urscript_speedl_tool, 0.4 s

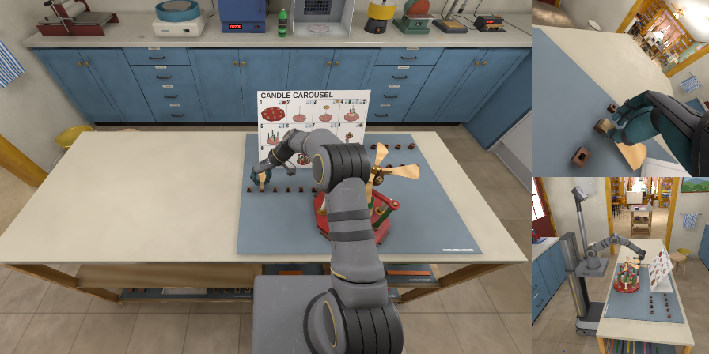R -14 672 509, 0 100 -5, -100 0 0, 14, tips 13 27 105, 20 54 106, 6 54 105. Base. Head 0 52. Camera 721, 0 78 62, 100 0 0

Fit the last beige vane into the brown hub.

speedl(in_tool([0.000, 0.002, 0.011, 0.00, 0.00, 0.00]), a=5)
rq_move(255)
set_thumb([0.000, 0.006, 0.000])
set_index([0.000, -0.013, 0.000])
set_middle([0.000, -0.004, -0.001])
set_base([0.000, 0.000, 0.000])
set_head([0.00, 0.00])
